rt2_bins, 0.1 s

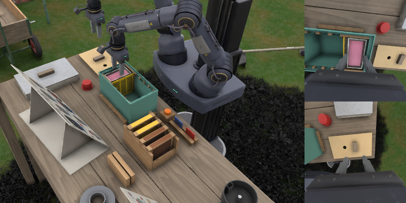R 408 -339 183, 0 0 -100, 10 -99 0, 45. L 426 -68 148, 1 0 -100, 12 -99 0, 49. Base. Camera 903 936 1049, -40 -59 -71, -85 52 4

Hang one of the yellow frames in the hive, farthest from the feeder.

0 128 128 128 128 128 128 152 128 128 129 128 128 128 142 128 128 128
